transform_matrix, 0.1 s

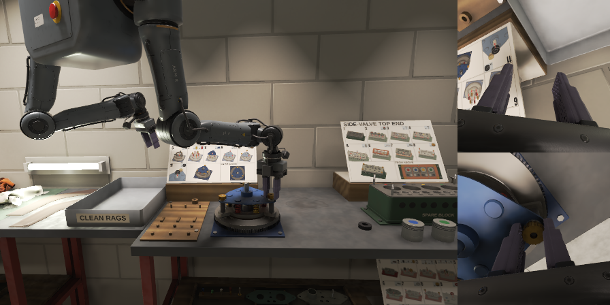R 384 -386 115, -1 0 -100, 1 -100 0, 27. L 365 198 259, 32 -5 -95, 14 99 0, 52. Base. Camera -397 -722 419, 82 54 -18, 55 -84 -2
right matrix: 1.000 0.007 -0.008 0.384 0.007 -1.000 0.000 -0.386 -0.008 0.000 -1.000 0.115; gripper: 0.027
left matrix: -0.936 0.142 0.321 0.365 0.134 0.990 -0.049 0.198 -0.325 -0.003 -0.946 0.259; gripper: 0.052
base: 0.000 0.000 0.000

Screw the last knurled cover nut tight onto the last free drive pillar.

right matrix: 0.940 -0.342 0.001 0.386 -0.342 -0.940 -0.006 -0.385 0.003 0.006 -1.000 0.117; gripper: 0.037
left matrix: -0.936 0.142 0.321 0.365 0.134 0.990 -0.050 0.198 -0.325 -0.003 -0.946 0.259
